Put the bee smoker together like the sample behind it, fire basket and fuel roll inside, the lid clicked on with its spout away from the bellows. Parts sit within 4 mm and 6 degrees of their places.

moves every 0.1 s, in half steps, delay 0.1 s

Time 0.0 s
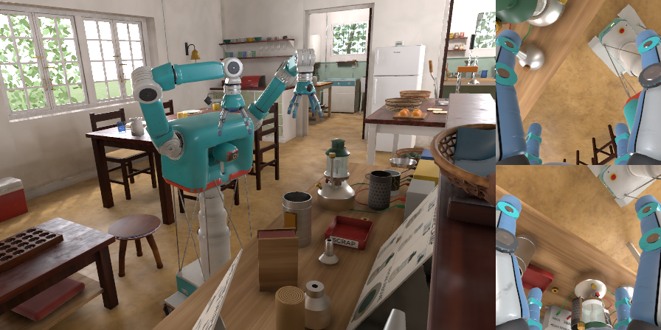C517 R488562555499600500565501576126t500427623i572500623m500572623r428500623e417518540 L556556598500600501434501425126t500573623i573500623m500427623r427500623e548518668

R498498502 L498498502
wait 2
R500498500e500492498 L500498500e502492502
Re498484498 Le504484504
Re498480498 Le506480504
R498500502e498480496 Le506480504
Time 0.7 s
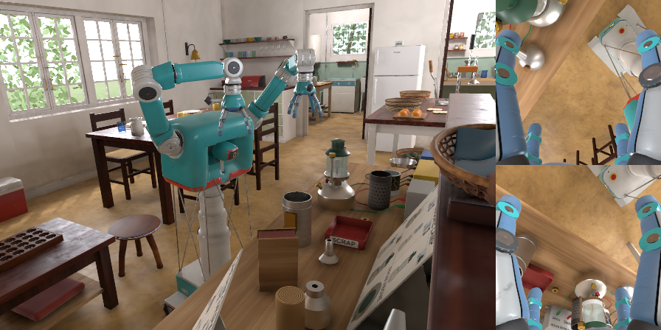C517 R488562555499600500565501576126t500427623i572500623m500572623r428500623e417515540 L556556598500600500434501425126t500573623i573500623m500427623r427500623e548515669

Re498476496 Le506476504
Re500474496 Le508474505
Re500470496 Le508470505
Re500468494 L498500502e508468505
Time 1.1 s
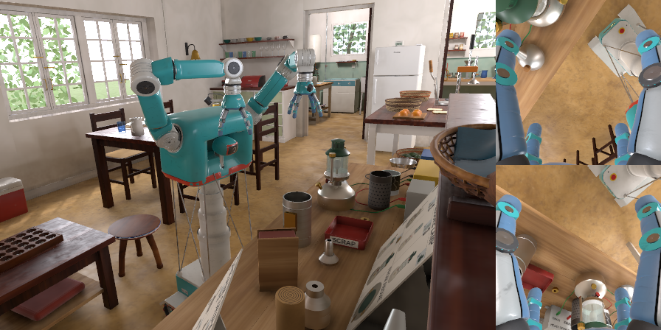C517 R488562555499600500565501576126t500427623i572500623m500572623r428500623e417511539 L556556598500600501434501425126t500573623i573500623m500427623r427500623e549511670

Re502466494 Le508466503
Re504466494 Le508466503
R500498502e504464496 Le506466500
Re504466496 Le506468500
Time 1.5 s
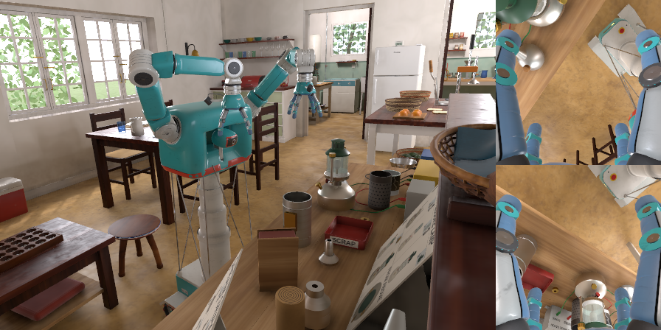C517 R488562555499600500565501576126t500427623i572500623m500572623r428500623e417503538 L556556598500600501434501425126t500573623i573500623m500427623r427500623e551504670

R500498500e506468495 Le506470498
Re506468495 Le508470499
Re506466495 Le508470499
Re508466495 L500496500e506468497
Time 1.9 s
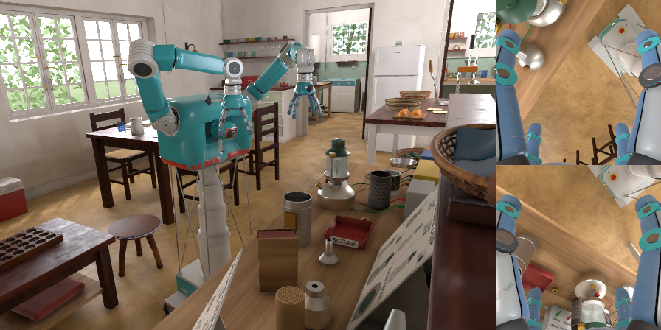C517 R488562555499600500565501576126t500427623i572500623m500572623r428500623e419494537 L556556598500600501434500425126t500573623i573500623m500427623r427500623e552495670

Re508468495 Le506470497
Re508474495 L498496502e504476496
R498496502e506478497 Le504480498
Re506482497 Le504484498
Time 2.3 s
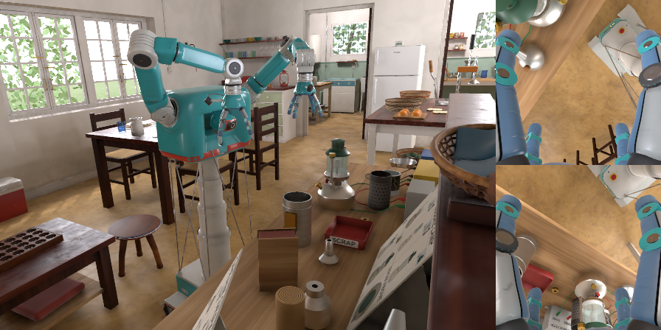C517 R488562555499600500565501576126t500427623i572500623m500572623r428500623e420488536 L556556598500600501434500425126t500573623i573500623m500427623r427500623e554490669

Re504486498 Le502486498
Re504490498 Le502490498
L498494500
L498494500
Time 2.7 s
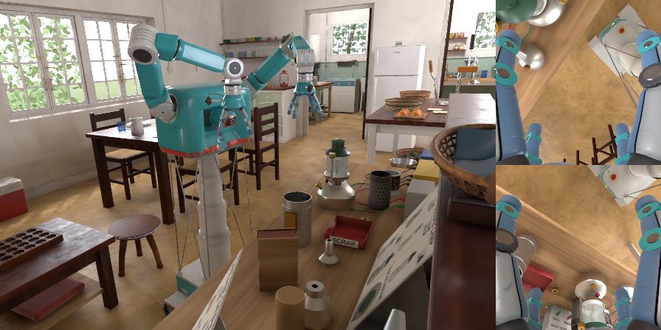C517 R488562555499600500565501576126t500427623i572500623m500572623r428500623e421486535 L556556598500600501434500425126t500573623i573500623m500427623r427500623e554487669

hold
hold
R500494500
B501500495
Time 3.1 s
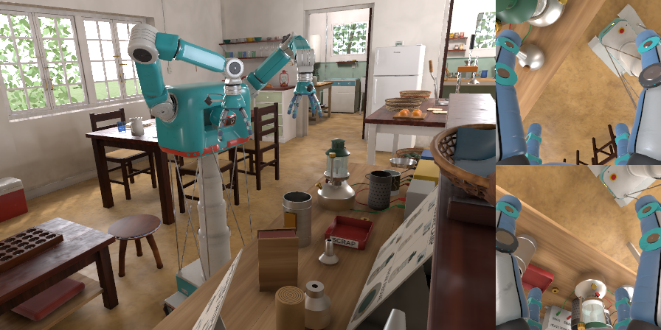C517 R488562555499600500565501576126t500427623i572500623m500572623r428500623e421486535 L556556598500600500434500425126t500573623i573500623m500427623r427500623e554488669

B502500487
R498498502 B503500476
B504499466
L496496500 B505498458
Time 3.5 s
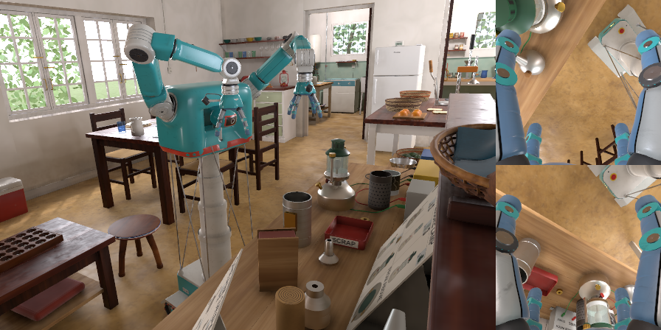C517 R483562553499600500569501572126t500427623i572500623m500572623r428500623e416486537 L554556591500600500430500429126t500573623i573500623m500427623r427500623e556487662

R498498498 B507497451
R498498498500502500500 B508495445
B509494440
L498498500 B510492437
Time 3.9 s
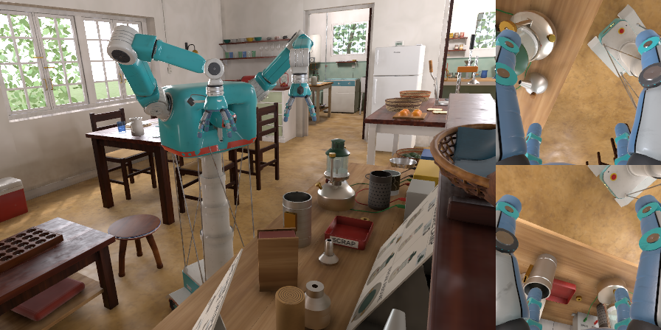C517 R468562547499600500582501558126t500427623i572500623m500572623r428500623e399486544 L545556572500600500418500442126t500573623i573500623m500427623r427500623e560488642

B510489436
B511487435
B512484431
B514481432
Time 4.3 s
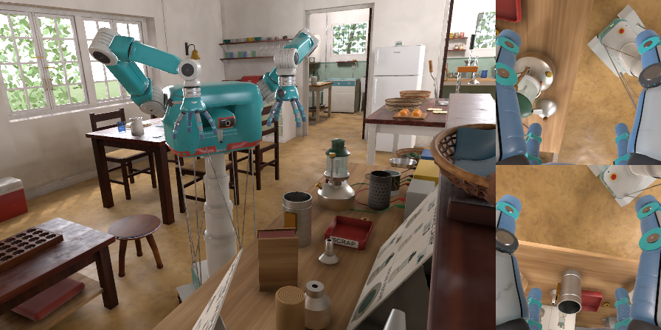C517 R451561544499600500592501540126t500427623i572500623m500572623r428500623e385486553 L531556553500600500408500460126t500573623i573500623m500427623r427500623e560488622

B514479438
R500498500 B515476440
B514474444
B513472448
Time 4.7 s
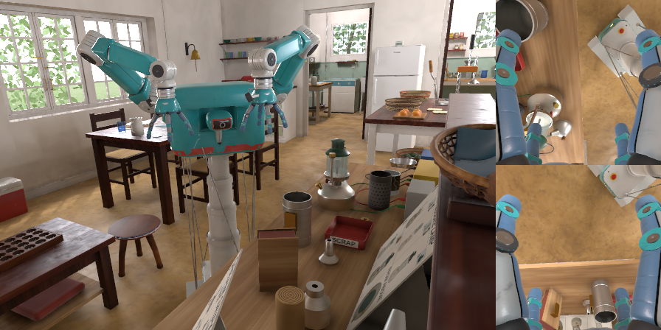C517 R428562543499600500599501514126t500427623i572500623m500572623r428500623e365486573 L507556530500600500401500487126t500573623i573500623m500427623r427500623e553488585

B511470452
B510467458
B509465465
B508463472
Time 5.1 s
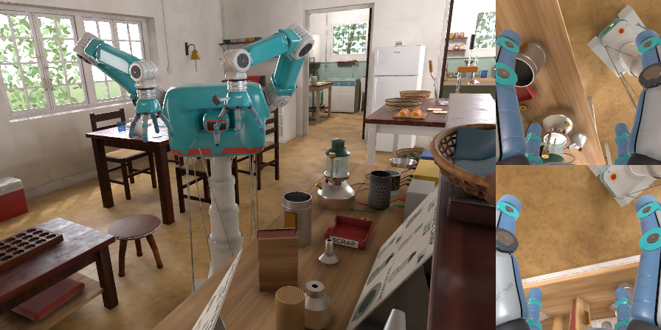C517 R412561546499600500600501495126t500427623i572500623m500572623r428500623e356486587 L488556518500600500400500506126t500573623i573500623m500427623r427500623e543488563

B507461479
B505460488
R500498500 B502458498
L502496504 B500457507
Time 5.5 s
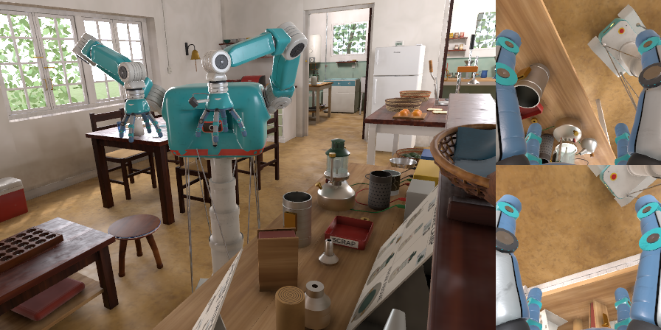C517 R405562547500600501599500486126t500427623i572500623m500572623r428500623e353486593 L478556512501600500401501515126t500573623i573500623m500427623r427500623e537488553

R504496504 B500457509
L502496504 B505457514
R500498500500498500500 B516458524
L500500494 B527459541
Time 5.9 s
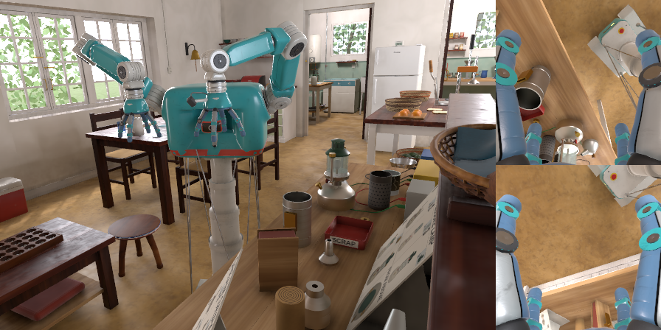C517 R404561544499600500599501485126t500427623i572500623m500572623r428500623e352486589 L477555509500600500401500515126t500573623i573500623m500427623r427500623e536488548

R501500492 B537460557
R502498496 L504500498 B546463570
B553466576
R502498498 B559469580
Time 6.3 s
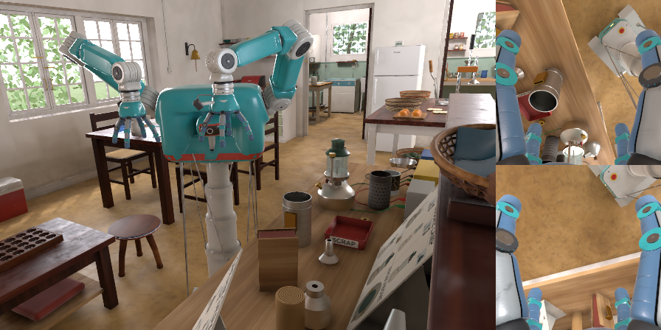C517 R410561518499600500600501496126t500427623i572500623m500572623r428500623e354486558 L487555491500600500400500505126t500573623i573500623m500427623r427500623e541487536

R502500496 L502500496500498500500 B561472584
B563475585
B561479581
B557482576
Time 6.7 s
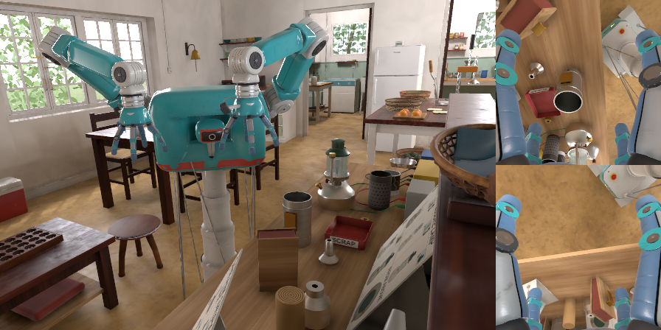C517 R425562484499600500599501512126t500427623i572500623m500572623r428500623e363486515 L504556470500600500401500488126t500573623i573500623m500427623r427500623e551487524

B551484570
B544486563
B534488555
B524489546
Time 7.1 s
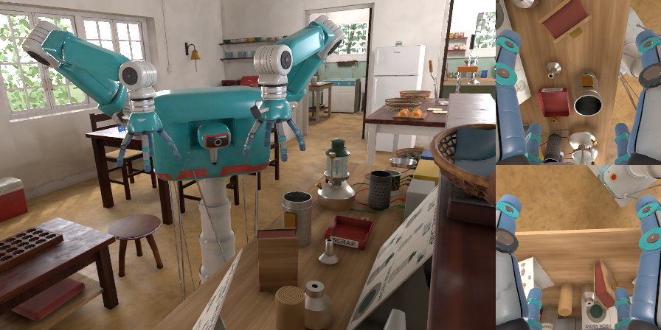C517 R438562462499600501597501523126t500427623i572500623m500572623r428500623e372486486 L518556456500600500403500477126t500573623i573500623m500427623r427500623e559487516

B512490537
B504491532
B501493523
L498498502500502500500 B501494527
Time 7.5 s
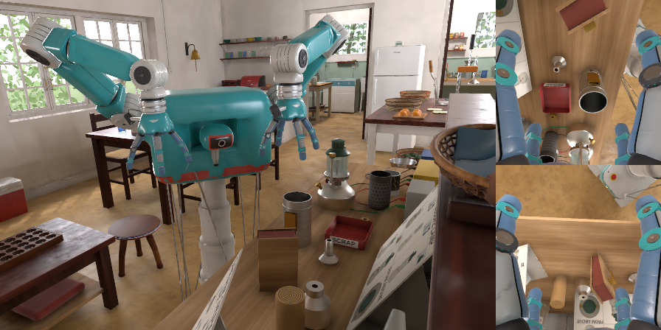C517 R445561458499600500595501530126t500427623i572500623m500572623r428500623e377486478 L526556458500600500404500470126t500573623i573500623m500427623r427500623e561487519

L498498498 B501495538
R502498500 B500496548
B500497558
L502498504 B501499563
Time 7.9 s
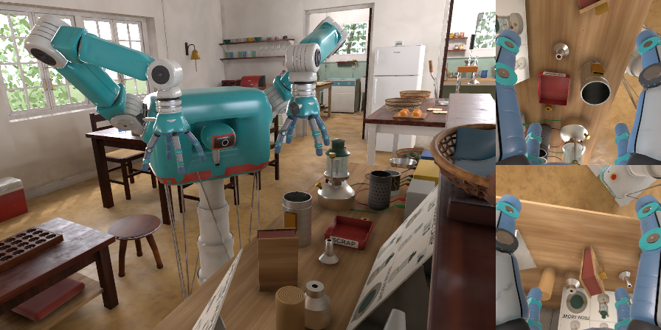C517 R458561456499600500590501544126t500427623i572500623m500572623r428500623e389486465 L538556468500600500410500457126t500573623i573500623m500427623r427500623e565488534

R500498500 B501502569
B502503575
B502505578
L500496502 B501507577
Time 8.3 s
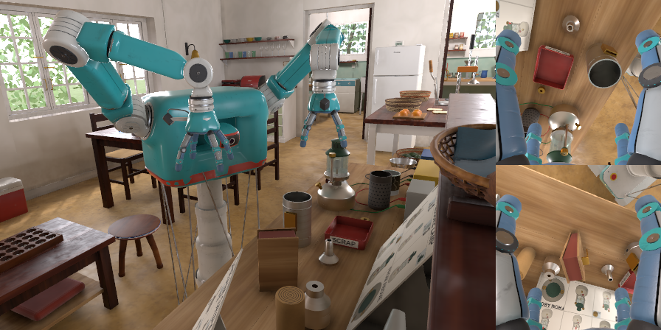C517 R479562456499600500579501562126t500427623i572500623m500572623r428500623e410486450 L555556485500600500421500439126t500573623i573500623m500427623r427500623e566487555

R500498502 B501510574
B502513570
B501515562
B501517550
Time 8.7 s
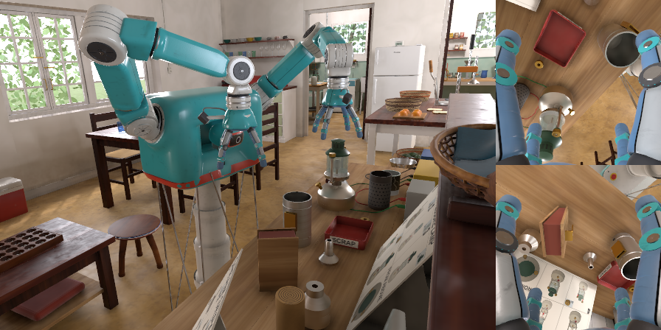C517 R501562461499600500563501577126t500427623i572500623m500572623r428500623e434486440 L568556505500600500436500423126t500573623i573500623m500427623r427500623e564487576

B500520540
B498522528
L498498498 B497523521
R494496502 B497524517
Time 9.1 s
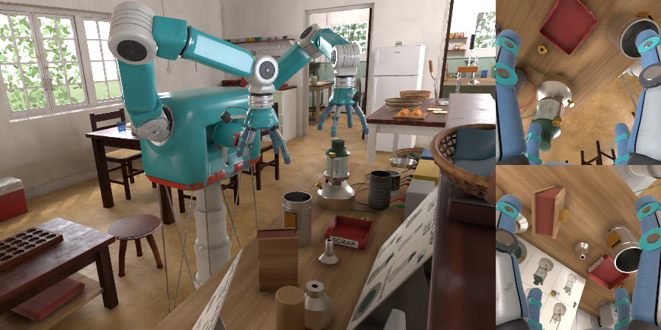C517 R510562463499600500556501583126t500427623i572500623m500572623r428500623e446486436 L573556513500600500443500418126t500573623i573500623m500427623r427500623e562487584

hold
hold
R498498500
hold
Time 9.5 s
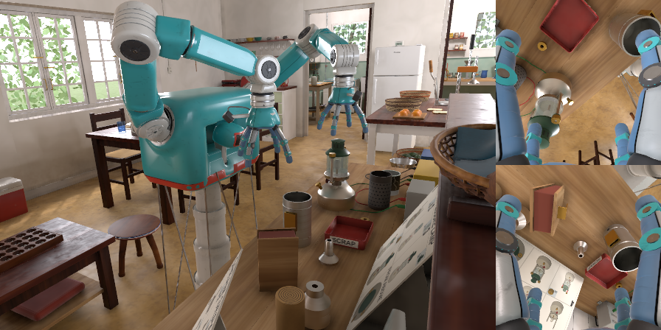C517 R510562463499600500555501584126t500427623i572500623m500572623r428500623e446486436 L572556514500600500444500417126t500573623i573500623m500427623r427500623e561487585

hold
hold
hold
hold
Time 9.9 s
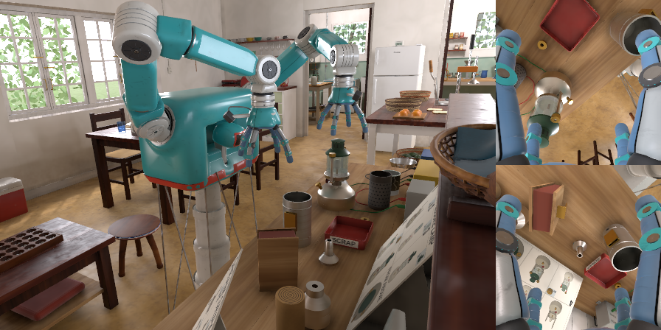C517 R510562464499600500554501584126t500427623i572500623m500572623r428500623e447486436 L572556515500600500445500417126t500573623i573500623m500427623r427500623e561487586

hold
B500500500
Ri502500499r498500499
Ri509500496r491500496
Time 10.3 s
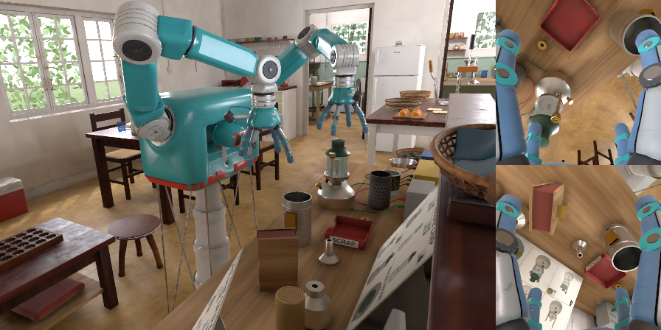C517 R511562464499600500554501584126t500427623i573500623m500572623r427500623e447486436 L573556515500600500445500417126t500573623i573500623m500427623r427500623e561487586

Ri512500494r488500494
Ri519500488r481500488
Ri515500490r485500490
Ri511500492r489500492
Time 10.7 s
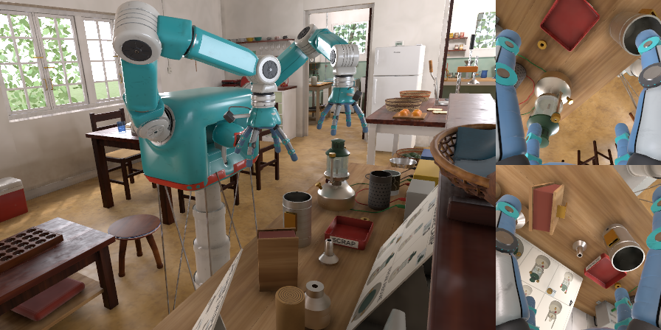C517 R510562464499600500554501584126t500427623i587500615m500572623r413500615e447486436 L572556515500600500445500417126t500573623i573500623m500427623r427500623e561487586

Ri506500495r494500495
hold
Rt500501500m500499500 Lt500499500i499500500m500501500r501500500
R499506486500504500500t500509500m500491500 L514504501500498500500t500491500i491500500m500509500r509500500
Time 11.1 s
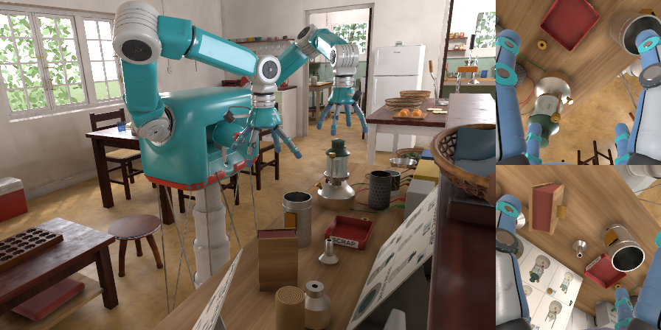C517 R510562464499600500554501584126t500428623i596500609m500572623r404500609e447486436 L572556515500600500445500417126t500572623i573500623m500428623r427500623e561487586

R501522462500508500500t500512500m500488500 L538518501500492500500t500488500i488500500m500512500r512500500
R505538436500516500500t500511500m500489500 L564534505500484500500t500489500i489500500m500511500r511500500
R507550416500524500500t500508499m500490499 L584546509500476500500t500492500i491500500m500509500r509500500
R508556406500532500500t500506500m500489500 L593554518500468500500t500494500i496500500m500504500r504500500
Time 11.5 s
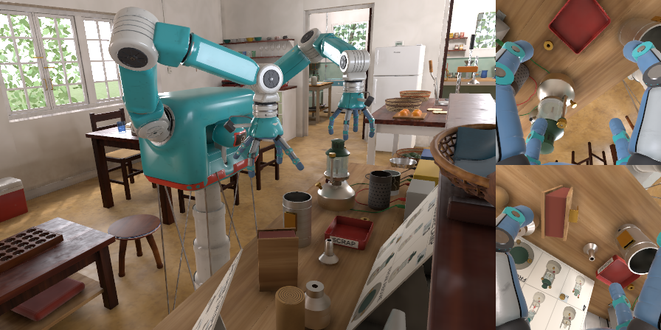C517 R511569451499600500563501577104t500441623i596500609m500558623r404500609e446491431 L585563516500600500454500411105t500559623i559500623m500441623r441500623e565494585

R508558402500536498500t500505500m500489500 L592556526500464500500t500499500i499500500m500501500r501500500
R506558404498538498500t500506500m500490500 L588556533500462498500t500498501i487500500m500513500r513500500
R506558404498540500500t500507500m500496500 L583558541500460498500t500502500i498500500m500502500r502500500e524538506
R506558404500542500500t500508500m500496500 L578560553500456498500t500495500i491500500m500509500r509500500e523536514
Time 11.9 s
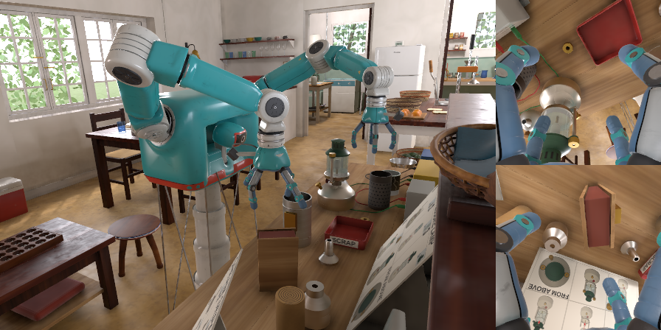C517 R513583430499600500583501556085t500449623i596500609m500547623r404500609e447499426 L604576523500600500481500402094t500557624i551500624m500449624r449500624e571503585

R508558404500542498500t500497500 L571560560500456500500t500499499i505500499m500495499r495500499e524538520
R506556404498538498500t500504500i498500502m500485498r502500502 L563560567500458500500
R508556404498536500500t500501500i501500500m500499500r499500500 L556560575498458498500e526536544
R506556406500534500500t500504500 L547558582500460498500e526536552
